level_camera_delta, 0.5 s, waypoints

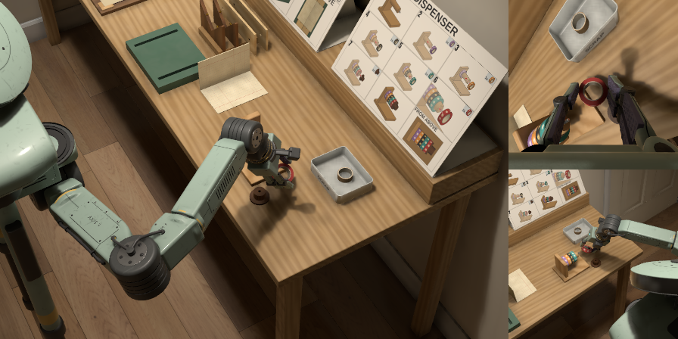R 56 1505 1267, 37 87 33, -14 40 -91, 48. Base. Camera 1571, -1 76 65, 100 1 0

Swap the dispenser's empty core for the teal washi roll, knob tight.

R492495503526513531490 B500500500
